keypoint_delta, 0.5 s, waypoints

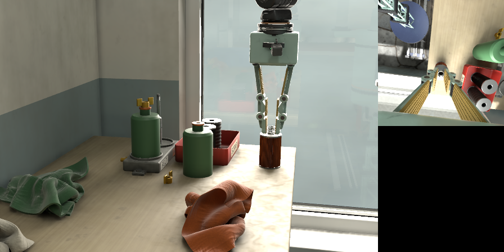R 217 319 1308, 0 100 0, -97 0 23, 21. Base. Camera 436, 0 24 97, 100 0 0

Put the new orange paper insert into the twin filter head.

R500500500546500489454500511 B500500500
